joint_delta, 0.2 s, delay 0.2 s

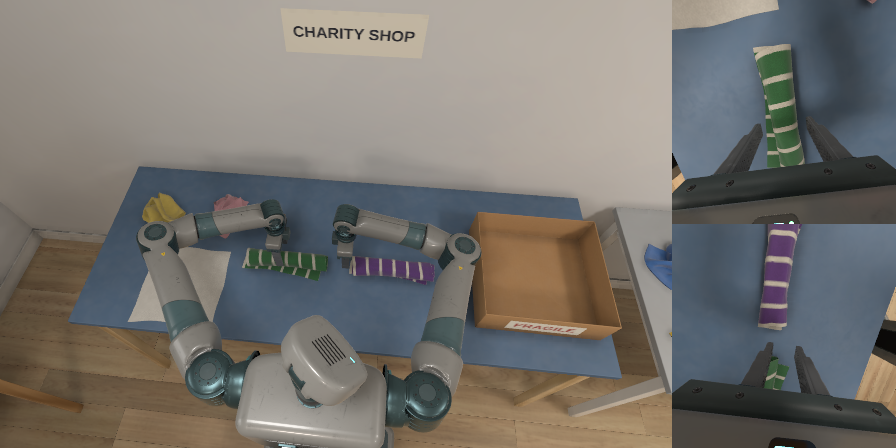R joints 82 19 -83 103 83 -96 -7, 560 -21 959, 1 0 -100, -100 0 -1, 40. L joints 89 41 -102 104 86 -78 -27, 594 220 899, 0 0 -100, 100 0 0, 81. Torso joints 730. Base. Camera -100 -79 2245, 53 7 -85, 11 -99 -2

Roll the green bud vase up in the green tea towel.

R500500500500500500500500 L484497496491487511497497 B500500500
